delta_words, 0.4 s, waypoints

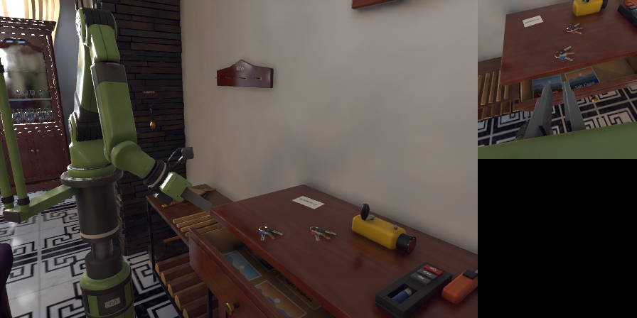R -73 303 660, 70 65 31, 49 -12 -86, 19. Camera 1216, 0 26 96, 100 -1 0

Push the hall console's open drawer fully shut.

R left 20 down 135 near 43 tipaway 5 cw 14 tipleft 9
